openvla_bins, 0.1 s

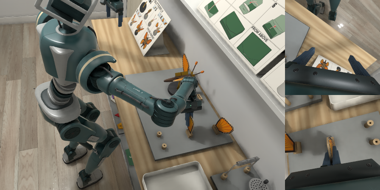R 229 140 1178, 5 94 35, -95 15 -27, 3. L -163 -435 1373, -10 68 73, -61 -62 49, 110. Base. Camera 1003, 10 -68 -73

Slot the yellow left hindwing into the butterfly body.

128 126 126 128 128 128 1 128 128 128 128 128 128 255 128 128 128
